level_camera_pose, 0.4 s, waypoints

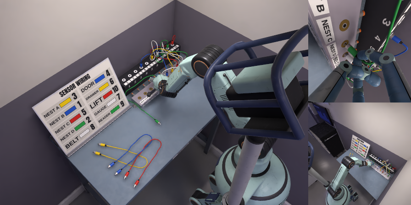R 21 1162 1028, -22 58 78, -15 -81 56, 13, tips 0 28 102, 9 -1 142, -7 -1 142. Base. Camera 1240, 0 80 60, 100 0 0
R505790507478558578485419556013t500500500i500500500m500500500 B500500500

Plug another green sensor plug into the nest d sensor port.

R505792507478558578485419556013i485499491m515498492 B501500500
